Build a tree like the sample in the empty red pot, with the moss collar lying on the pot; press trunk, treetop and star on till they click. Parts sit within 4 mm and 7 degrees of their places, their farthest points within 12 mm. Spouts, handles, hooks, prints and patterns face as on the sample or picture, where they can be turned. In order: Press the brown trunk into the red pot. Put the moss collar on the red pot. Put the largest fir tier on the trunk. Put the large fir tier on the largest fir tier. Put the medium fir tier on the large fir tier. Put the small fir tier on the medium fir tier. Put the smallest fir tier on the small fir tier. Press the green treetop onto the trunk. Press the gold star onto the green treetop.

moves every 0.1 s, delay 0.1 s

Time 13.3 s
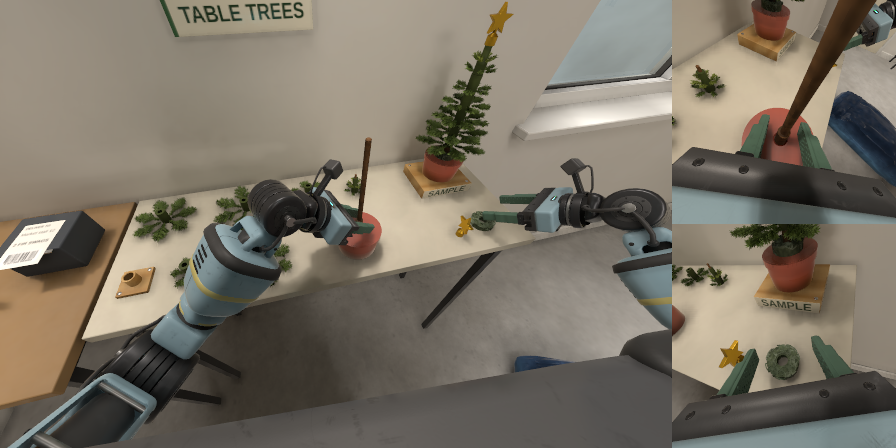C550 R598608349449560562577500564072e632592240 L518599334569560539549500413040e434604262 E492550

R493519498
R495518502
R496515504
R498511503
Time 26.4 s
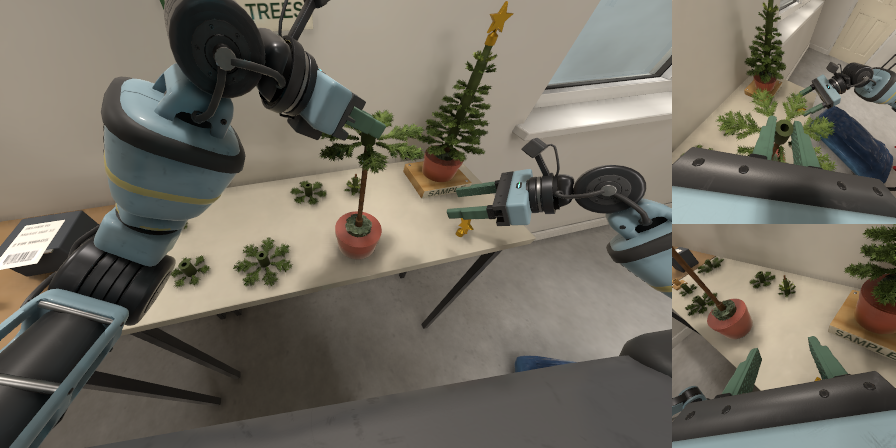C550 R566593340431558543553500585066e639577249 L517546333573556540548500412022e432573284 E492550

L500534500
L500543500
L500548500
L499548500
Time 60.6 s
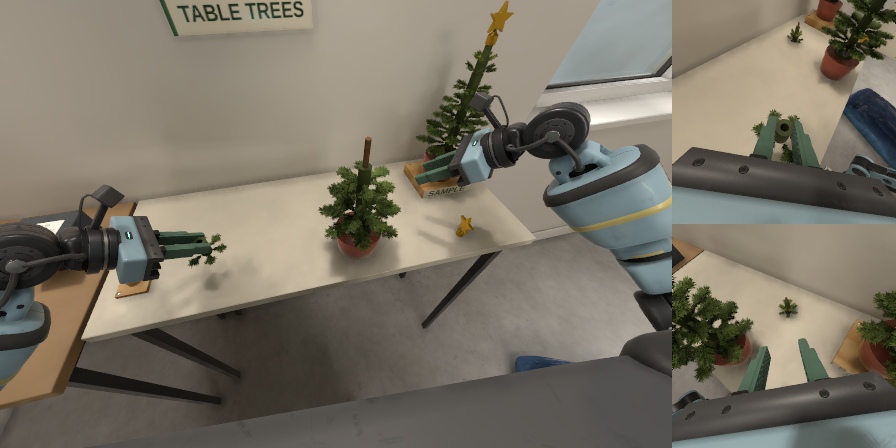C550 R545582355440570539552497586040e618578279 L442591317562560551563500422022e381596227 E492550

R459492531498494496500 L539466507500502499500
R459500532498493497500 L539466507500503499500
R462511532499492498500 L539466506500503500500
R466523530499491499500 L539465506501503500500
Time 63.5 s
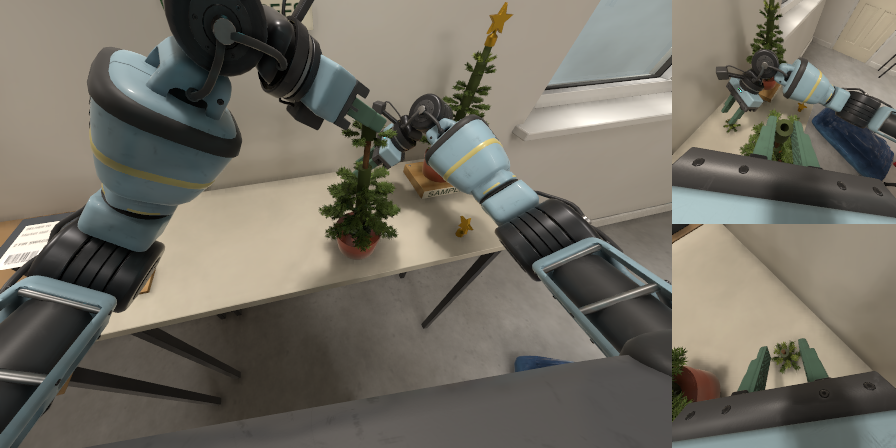C550 R516602379435574515523500597040e580573300 L516542333570560539549500413022e431566286 E492550

L500509499
L500514499
L499519500
L499523500
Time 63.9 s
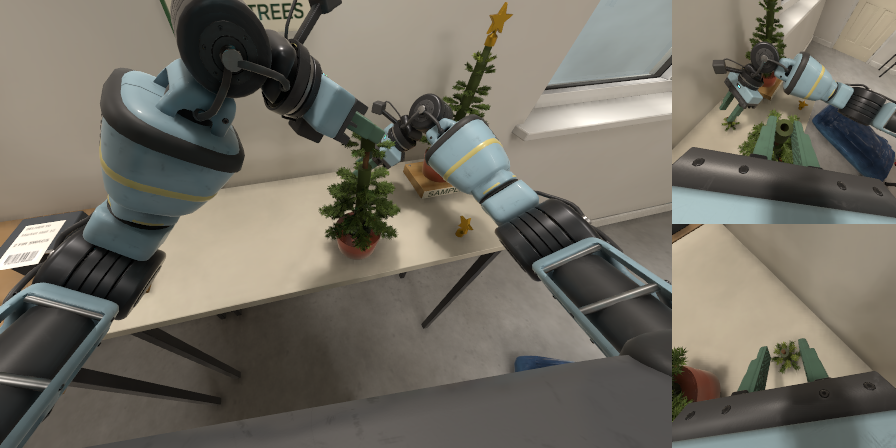C550 R516602379435574515523500597040e580573300 L516548333570560539549500413022e429570284 E492550

L500523500
L500517500
L500509500
L500504500
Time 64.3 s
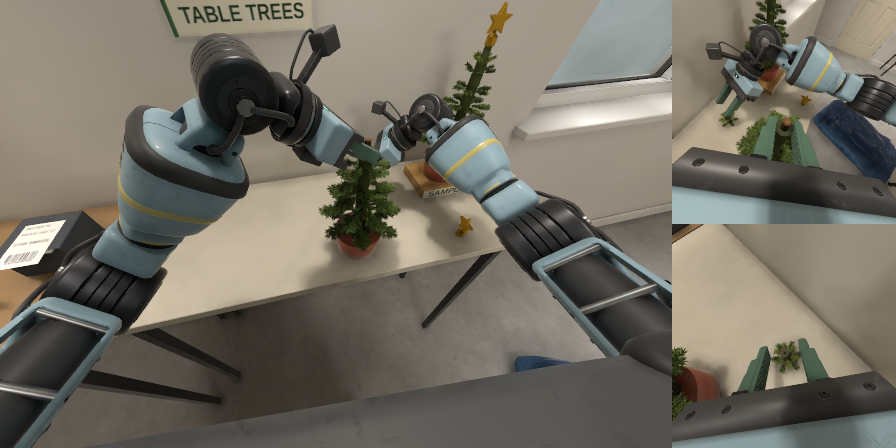C550 R516602379435574515523500597040e580573300 L516555333570559539549500413022e428575282 E492550

hold
hold
L500503500499500500518
hold
hold
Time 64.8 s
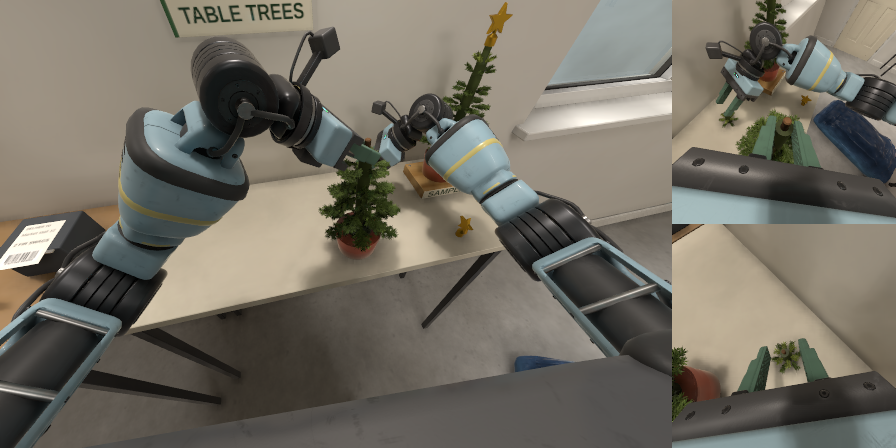C550 R516602379435574515523500597040e580573300 L516556333570560539549500413037e428576282 E492550

hold
hold
hold
E497492
E489473
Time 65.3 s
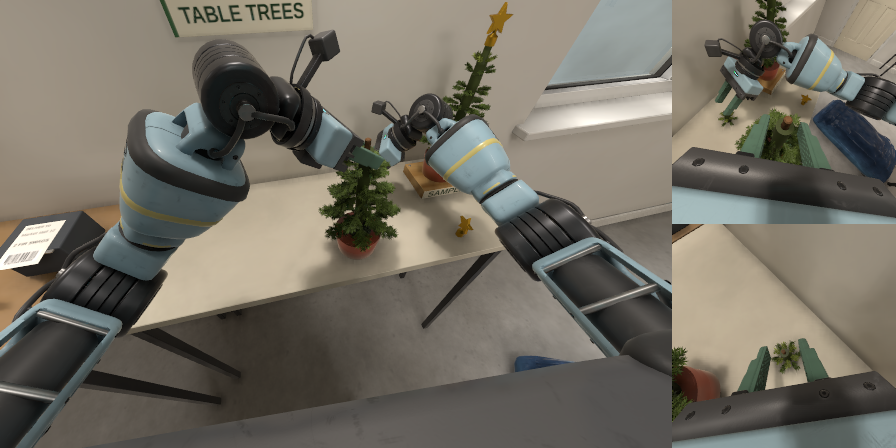C549 R516602379435574515523500597040e580573300 L516556333570560539549500413040e428576282 E492550

E482453
E479447
E485461
hold
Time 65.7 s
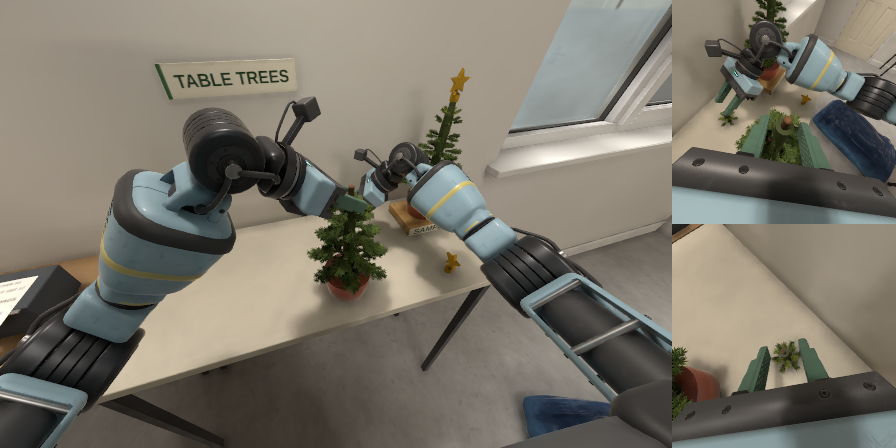C538 R504606378434574510515500599040e575577304 L508560331567560544556500417040e424580274 E488539

hold
hold
hold
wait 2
R497507499500500500485
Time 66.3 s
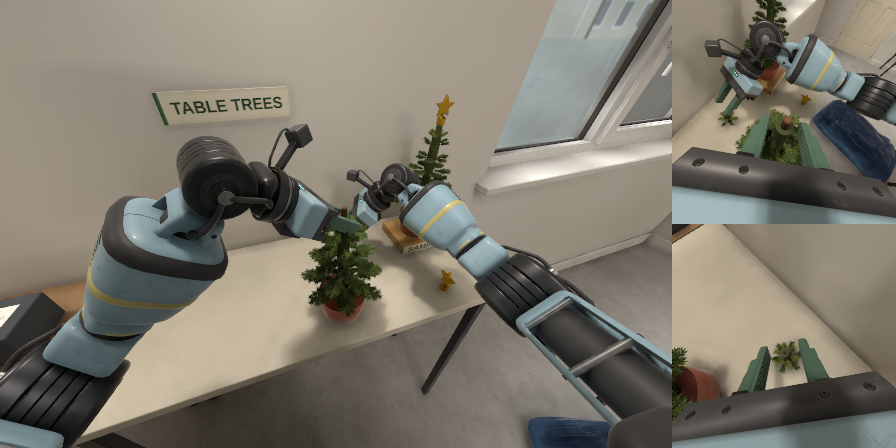C537 R503607378434574510514500599040e574578305 L507561331566560545556500417040e423580273 E487537

R494515498
R493519498
R495517499
R497511500
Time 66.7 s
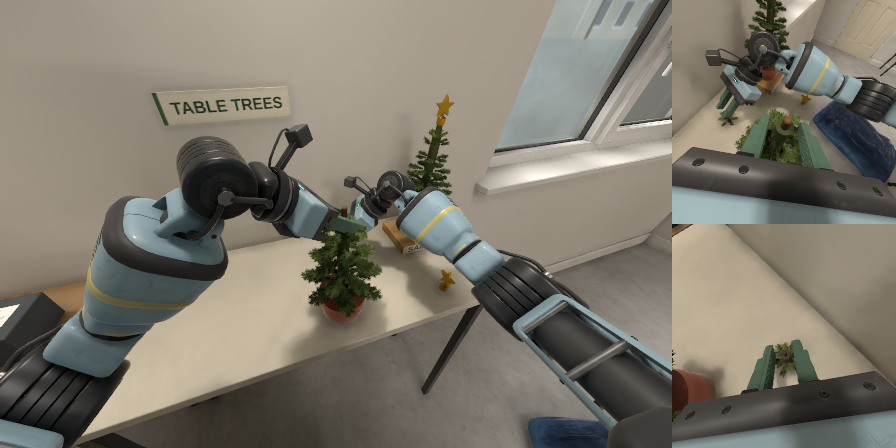C537 R500613377434574509514500599025e572580304 L507561331566560545556500417040e423580273 E487537

hold
hold
hold
R500500500500501500475
hold
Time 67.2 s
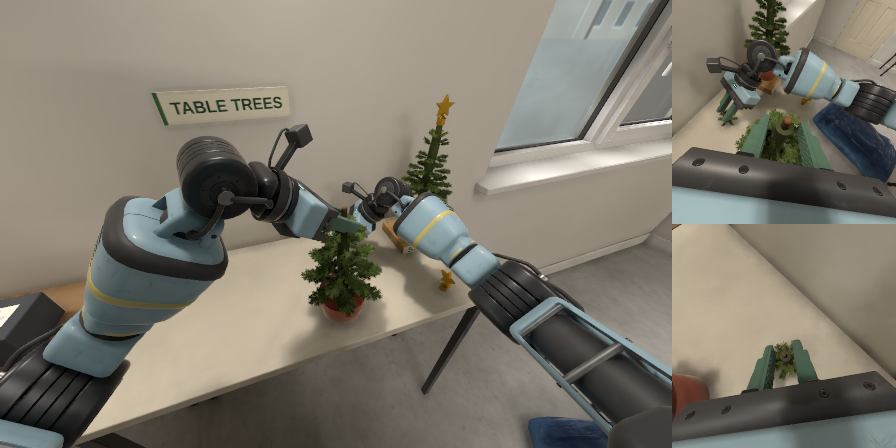C537 R500614377434574510515500599020e572581304 L507561331566560545556500417040e423580273 E487537

hold
hold
R501493500 L496497497
R501482499 L489492493
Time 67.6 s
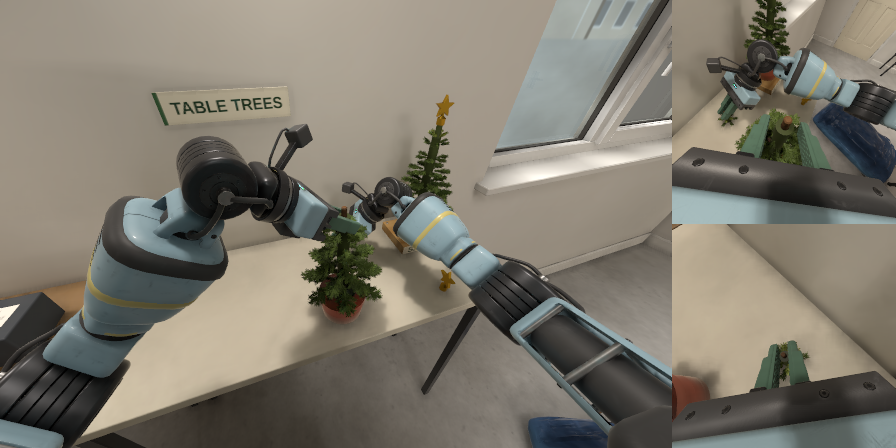C537 R500614377434574510515500599013e572581304 L507561331566560545556500417040e423580273 E487537

R501467495500501500500 L478491488
R501456490 L466495485501499500500
R502451486500501500500e512491503 L458501484501498500500e470512483
R503449483499502500500e511491502 L456506484500498499500
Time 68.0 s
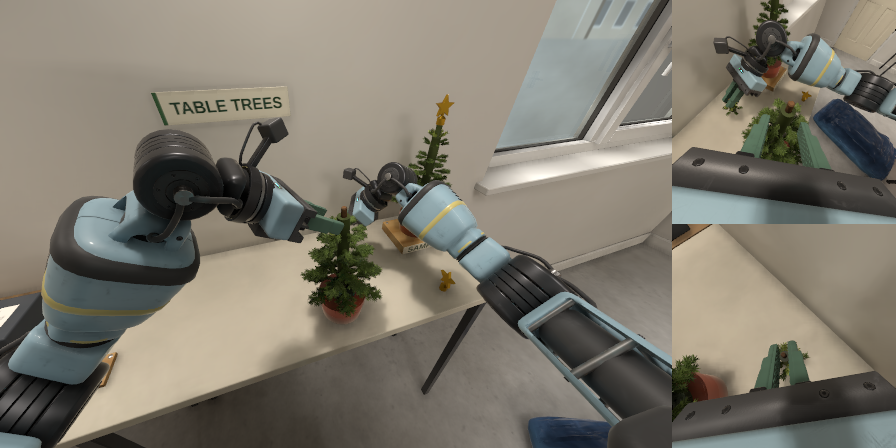C537 R501599374434574511516500599013e577577305 L495558326566559547557501418040e413582268 E487537

R504449482499502500500 L456511484
R505449482 L455514485500498500500
R506450480500501500500 L457516485500498500500
R506450479 L460515486500499499500
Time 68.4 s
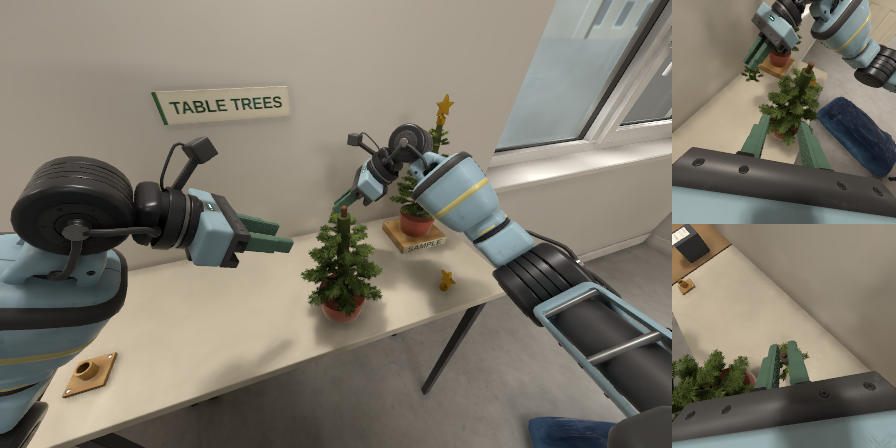C537 R503577367435575513519500598013e582570306 L476563319565558549560500420040e399589256 E487537

R506450479 L467512489500499499500
R506451479 L476508492500499500500
R506452478500501501500 L487504495
R506455478 L495502498
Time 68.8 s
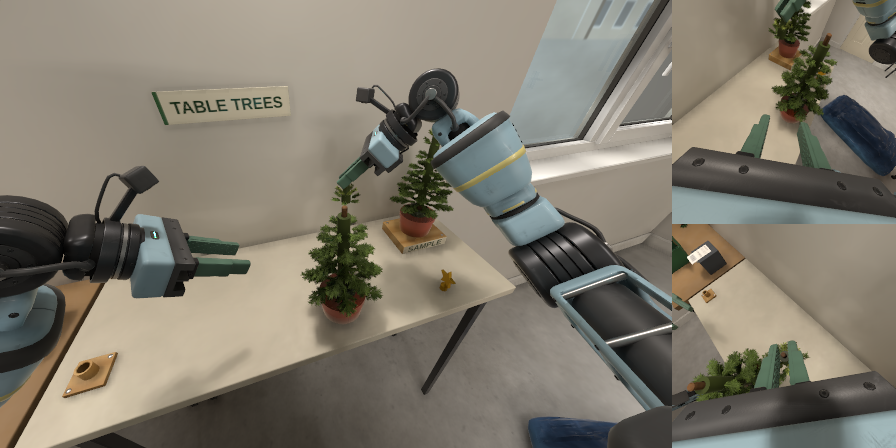C537 R505555357435574513520500598013e584561308 L463567314565558550561500421040e391592246 E487537

R505463479
R503476482
R501488489
R500496495
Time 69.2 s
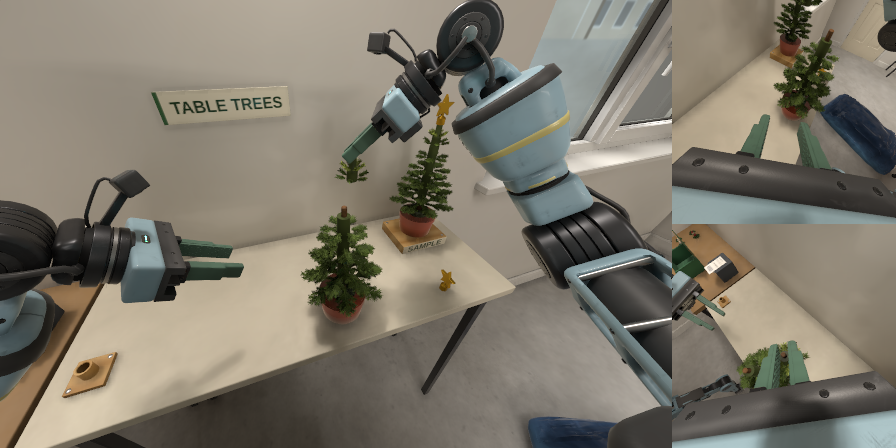C537 R507541349434574514521500598013e585555308 L462568314565558550561500421040e391592246 E487537

hold
hold
R498501491
R496502481e501507499
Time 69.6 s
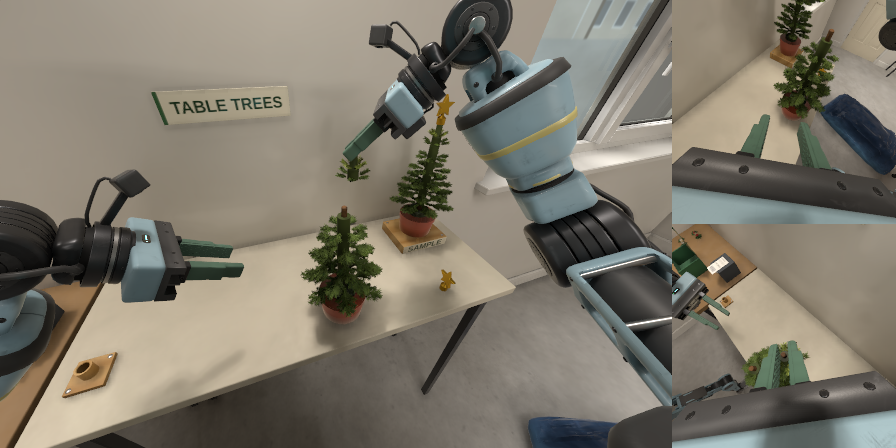C537 R507540348434574514521500598013e585556308 L463568314565558550561500421040e391592246 E487537

R494503471e500510499
R492504466
R493504469
R495503476
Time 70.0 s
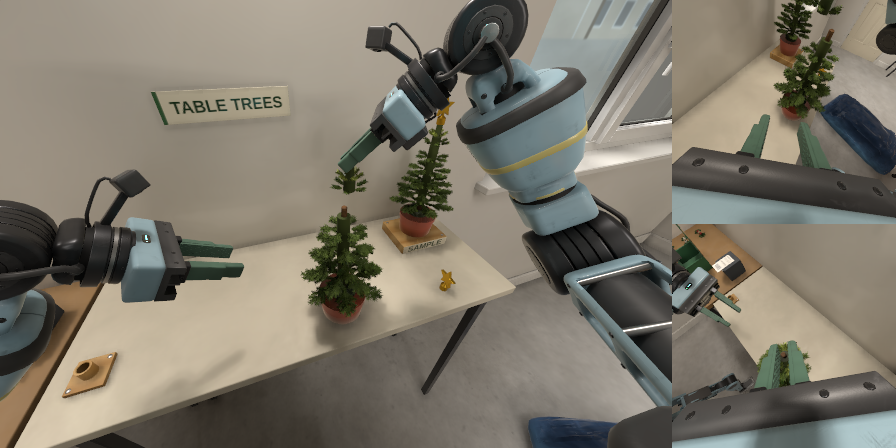C537 R504542335434574514521500598013e586560307 L463568314565558550561500421040e391592246 E487537

R497503487499499499500
R499504496
R499504499
R500505500
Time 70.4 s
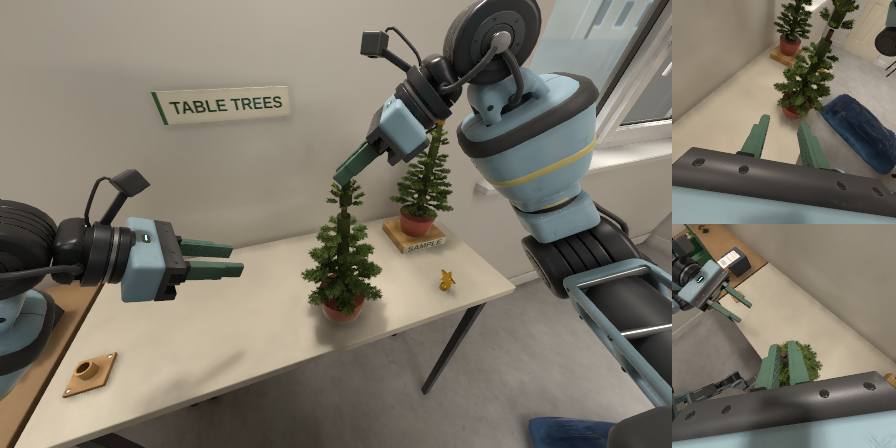C537 R503543331435575513520500598013e586561307 L463568314565558550561500421040e391592246 E487537

R500507500
R500509500
R501511501
R501510501
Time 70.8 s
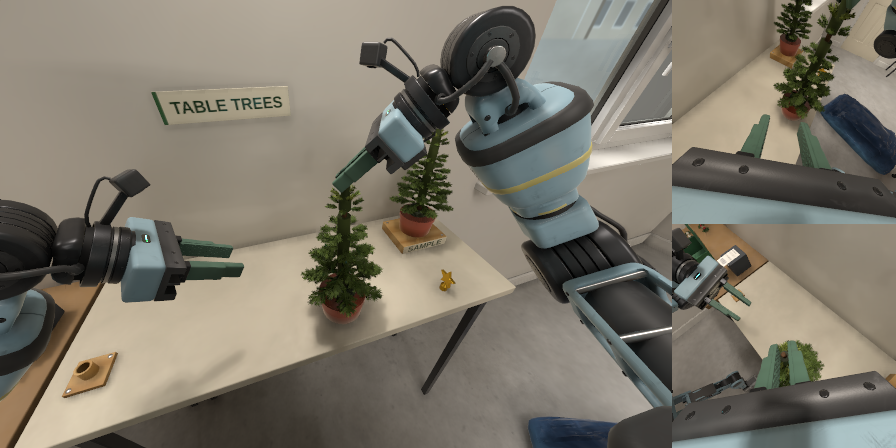C537 R503546330434574513520500598013e587563307 L463568314565558550561500421040e391592246 E487537

R500507501
R500504501
R500505501
hold
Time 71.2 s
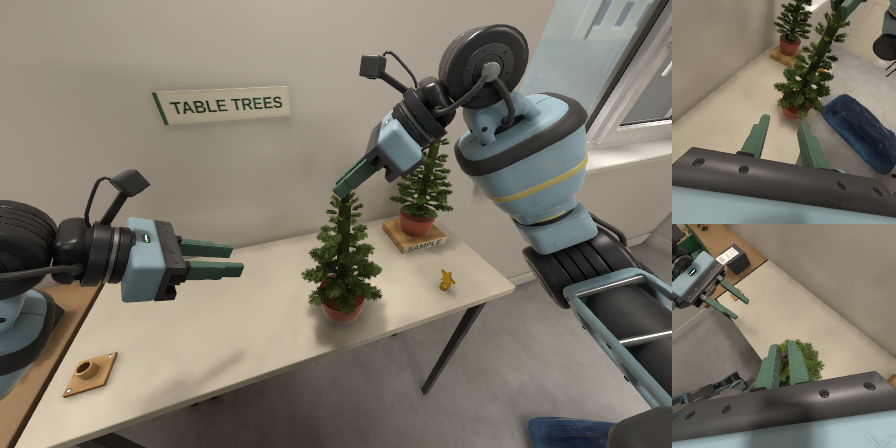C537 R503548331434574513520500598013e588564306 L463568314565558550561500421040e391592246 E487537

hold
R500509502499500498500
R500514503499500496500
R500517503
R500520503498500495500
R499520504
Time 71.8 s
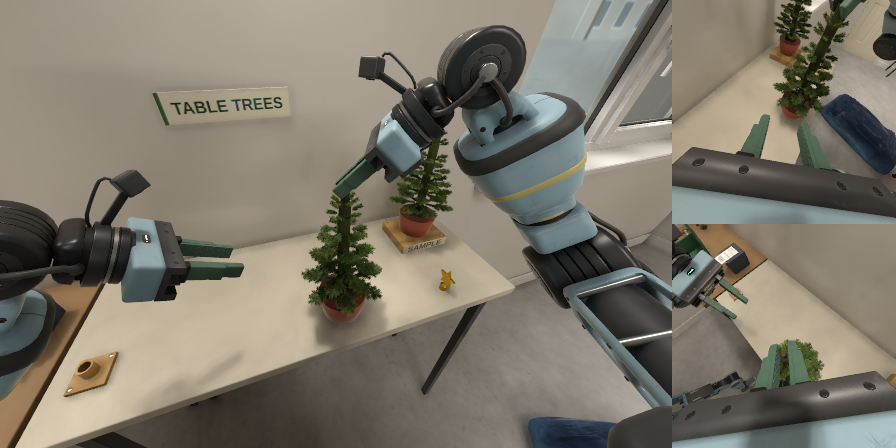C537 R503548331435574513520500598013e588564307 L463568314565558550561500421040e391592247 E487537

hold
hold
R500508502499501499500
R501501501500501500500
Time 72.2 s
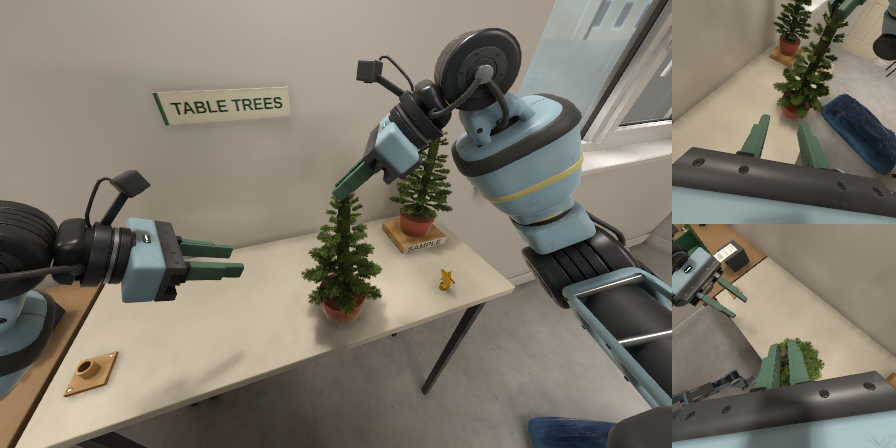C537 R503549331435575513520501598013e588564307 L463568314565558550561500421040e391592247 E487537

R500498501500500501500
R500497500
R500496500501500501500
hold
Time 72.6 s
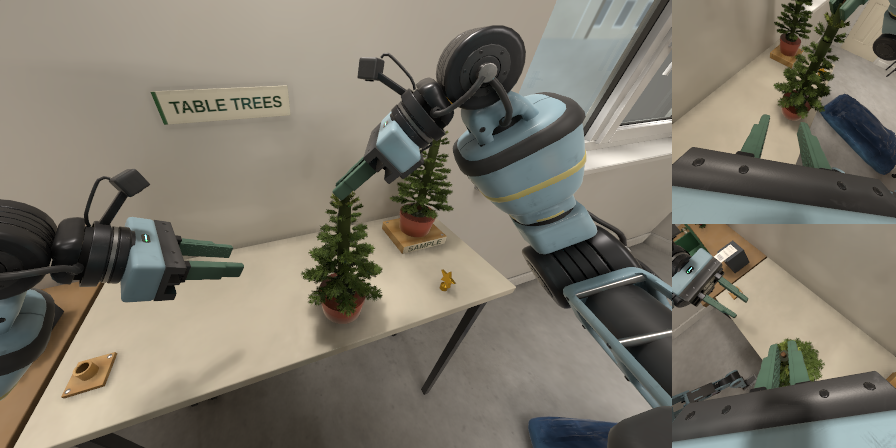C537 R503548330435575513520501598013e588564306 L463567314565558550561500421040e391591246 E487537

hold
R500496499501500501513
hold
R501498499
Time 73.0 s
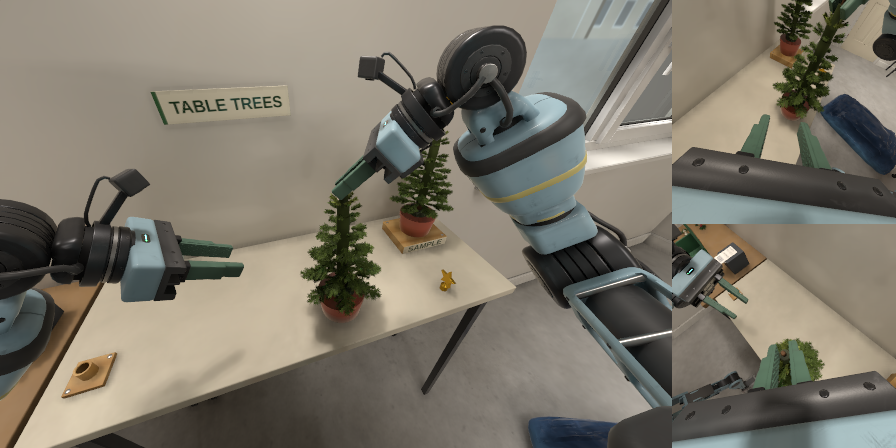C537 R503547330434574514520500598026e588564306 L463567314565558550561500421040e391591246 E487537

hold
R502498500
R504489499
R505487499
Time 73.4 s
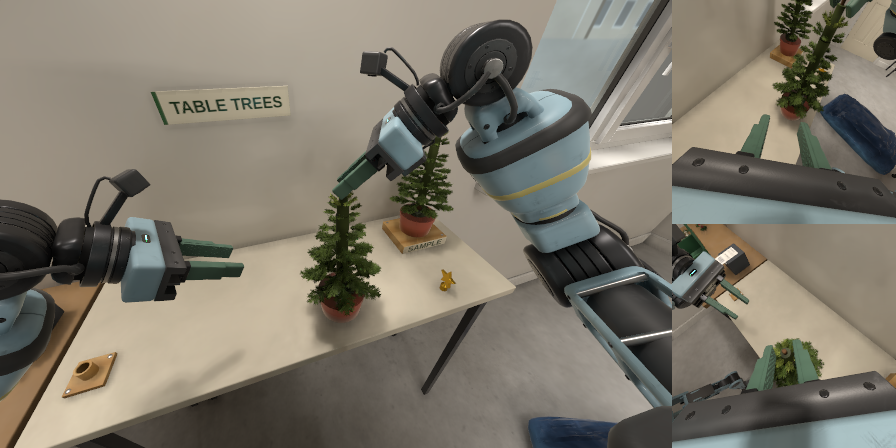C537 R504545330434574514520500598026e588562307 L463568314565558550561500421040e391592246 E487537

hold
hold
hold
hold
R510498498500503502522
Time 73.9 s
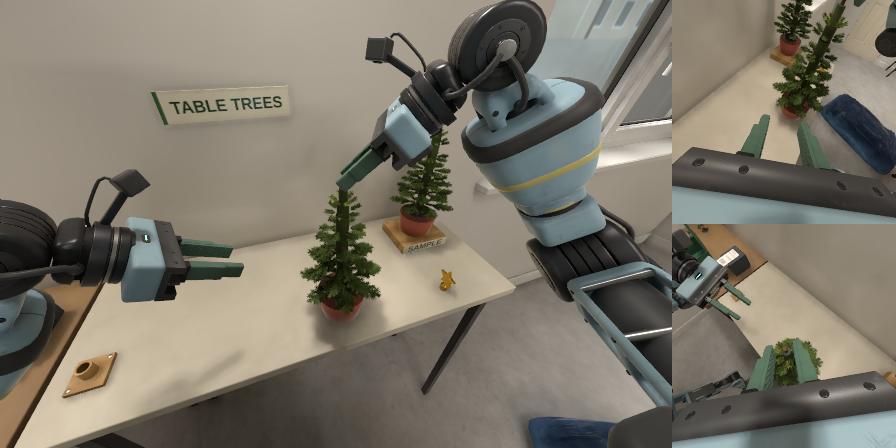C537 R505544330435574514520500598026e588561307 L463568314565558550561500421040e391592246 E487537

R523498498500506504500
R535503498501510505500
R542511498502513506500
R545519500502514507500e546526470
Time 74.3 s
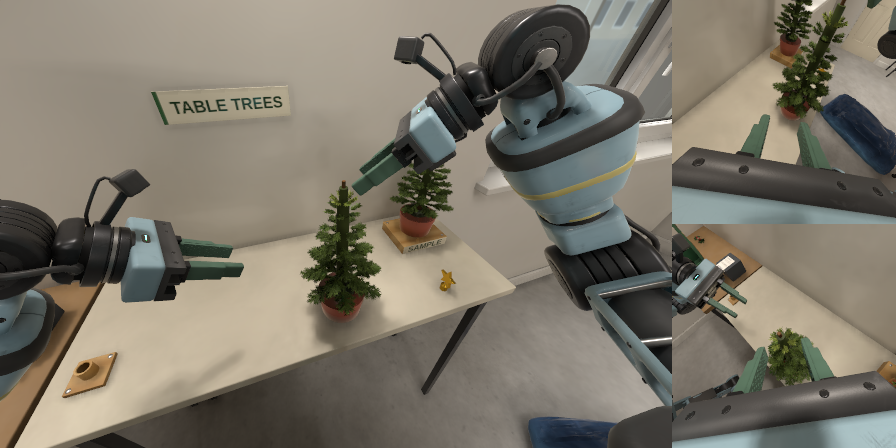C537 R516544330432570522531501595048e602566301 L462568314565558550561500421040e391592246 E487537

R544524501502514506500e546528464
R542528502502515505500e545525459
R540530503502515505500
R536531504502514504500
